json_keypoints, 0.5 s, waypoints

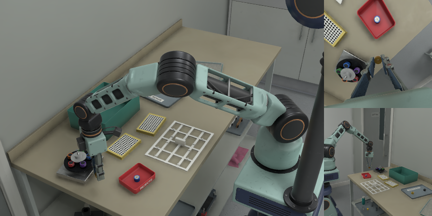R 563 222 81, 1 0 -100, -84 53 -1, 24. Base. Camera -130 913 1035, 43 -69 -59, -86 -51 -3
{"arm": {"points": [561.2, 222.6, 201.1, 581.1, 210.5, 81.4, 544.2, 233.9, 80.8]}, "base": [0.0, 0.0, 0.000]}

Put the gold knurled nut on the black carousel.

{"arm": {"points": [623.2, 203.0, 249.1, 641.7, 209.4, 129.2, 606.1, 196.0, 129.0]}, "base": [-0.2, 0.0, 0.000]}
